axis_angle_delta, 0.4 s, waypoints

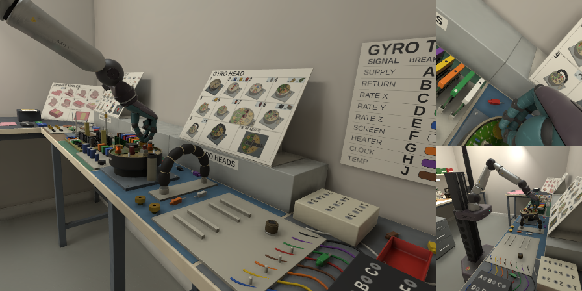R 594 159 907, -1 1 -100, 100 -6 -1, 0, tips 14 44 122, 23 52 124, 6 53 124, -10 42 59, -22 41 53. Base. Camera 165 -587 1081, 72 66 -21, 68 -73 7

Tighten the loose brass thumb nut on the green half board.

position: -0.1 0.4 -0.5; rotation: -0.01 0.00 -1.00 51.2; thumb: 0.1 -0.4 0.1; index: 0.1 0.3 0.1; middle: 0.0 0.0 0.0; ring: 0.0 0.0 0.0; little: 0.1 -0.1 0.2
base: 0.0 -0.1 0.0
